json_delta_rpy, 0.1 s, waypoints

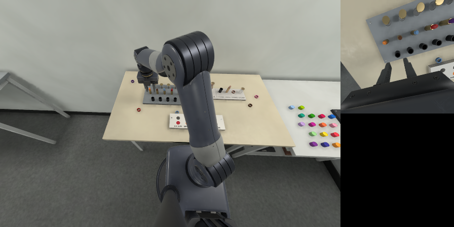R 492 297 120, 0 0 -100, -1 -100 0, 36. Base. Camera 8 157 664, 50 2 -87, 4 -100 0

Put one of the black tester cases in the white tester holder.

{"arm": {"position": {"x": -0.4, "y": -0.5, "z": -22.0}, "rotation": {"roll": 0.2, "pitch": 0.2, "yaw": 0.5}}, "base": {"forward": 0.2, "left": -0.6, "turn_left": 0.0}}
